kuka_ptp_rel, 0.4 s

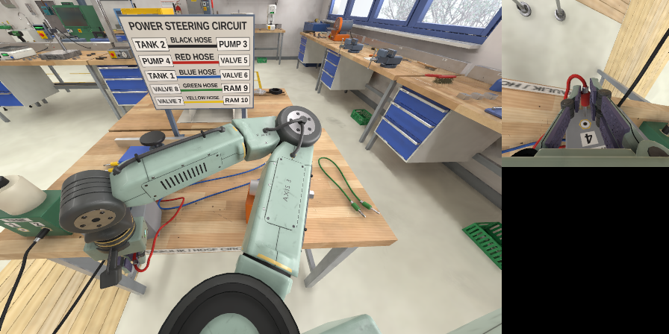R joints 40 106 -71 145 109 -76 105, 445 212 53, 4 22 -98, -5 98 21, 14. Torso joints 616. Base. Head -16 44. Camera 235 -23 500, 69 -20 -69, -28 -96 0

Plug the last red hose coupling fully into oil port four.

PTP_REL {A1 0.10, A2 0.51, A3 -0.14, A4 -0.70, A5 -1.09, A6 -0.01, A7 1.07}
GRIP(7.7)
